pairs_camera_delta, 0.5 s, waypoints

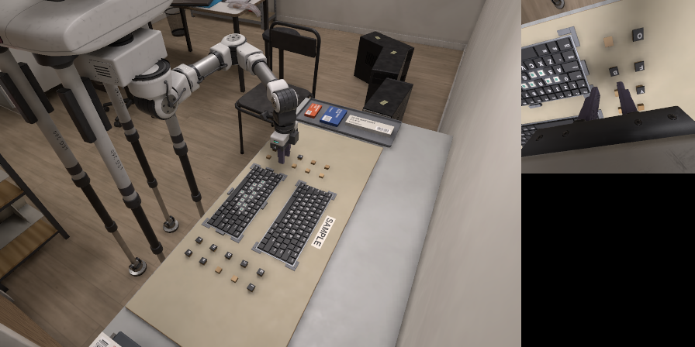R 81 -59 1106, 5 71 71, 49 -63 60, 32. Base. Camera 807, -5 -70 -71

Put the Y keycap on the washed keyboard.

position x=+59 y=-27 z=+26 rotation rx=-0.1 ry=-0.7 rz=-0.7
